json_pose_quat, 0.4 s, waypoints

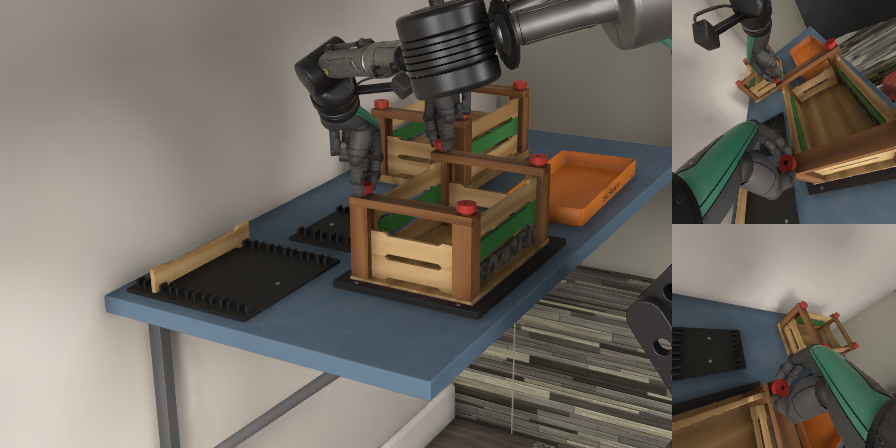R 520 -127 157, -1 0 -100, 72 -69 -1, 19, tips 16 29 124, 24 64 125, 6 63 125, -10 40 62, -21 40 56. L 520 123 157, 0 1 -100, -24 97 1, 19, tips 15 -30 124, 24 -64 125, 6 -65 125, -10 -40 61, -21 -39 55. Base. Camera -285 1435 667, 51 -79 -35, -84 -54 -3
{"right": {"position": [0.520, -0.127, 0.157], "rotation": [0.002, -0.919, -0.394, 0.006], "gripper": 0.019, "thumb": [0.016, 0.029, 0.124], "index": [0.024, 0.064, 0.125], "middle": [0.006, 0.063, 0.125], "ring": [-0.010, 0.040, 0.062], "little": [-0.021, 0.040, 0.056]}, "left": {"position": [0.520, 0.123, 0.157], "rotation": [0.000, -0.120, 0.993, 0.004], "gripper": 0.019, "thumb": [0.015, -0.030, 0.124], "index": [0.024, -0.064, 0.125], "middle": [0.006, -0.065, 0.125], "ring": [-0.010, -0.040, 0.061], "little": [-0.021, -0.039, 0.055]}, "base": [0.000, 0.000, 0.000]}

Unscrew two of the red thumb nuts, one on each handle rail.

{"right": {"position": [0.520, -0.127, 0.156], "rotation": [0.007, -0.765, -0.644, 0.003], "gripper": 0.004, "thumb": [0.017, 0.053, 0.116], "index": [0.022, 0.053, 0.121], "middle": [0.006, 0.052, 0.121], "ring": [-0.010, 0.041, 0.058], "little": [-0.021, 0.040, 0.053]}, "left": {"rotation": [0.001, -0.408, 0.913, 0.003], "gripper": 0.004, "thumb": [0.017, -0.051, 0.117], "index": [0.022, -0.054, 0.122], "middle": [0.006, -0.054, 0.121], "ring": [-0.010, -0.041, 0.058], "little": [-0.021, -0.040, 0.052]}}
